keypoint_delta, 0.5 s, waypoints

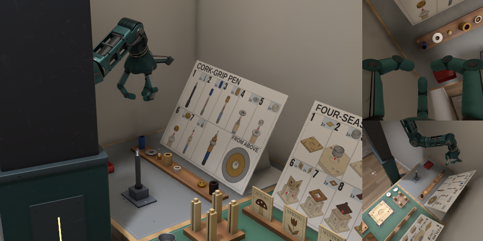R -124 608 1661, -1 100 -1, -33 -1 -95, 32, tips 0 -25 136, 21 12 137, -21 12 136. Base. Camera 1584, 0 38 93, 100 0 0

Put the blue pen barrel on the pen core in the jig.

R498620491502501507498501498t500502500i499500500m501500500 B500500500
